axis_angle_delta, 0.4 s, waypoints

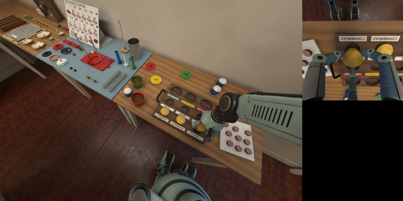R 280 78 86, 0 -1 -100, 51 86 -1, 47, tips 0 -31 146, 27 16 146, -27 16 146. Base. Camera 33 242 613, 42 24 -88, 50 -87 0

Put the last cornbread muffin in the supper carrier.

position: -0.1 0.1 -0.5; rotation: 0.83 0.29 -0.47 0.4; gripper: 3.2; thumb: 0.0 0.3 -0.1; index: -0.4 -0.4 -0.2; middle: 0.3 -0.3 -0.1
base: 0.0 0.0 0.0
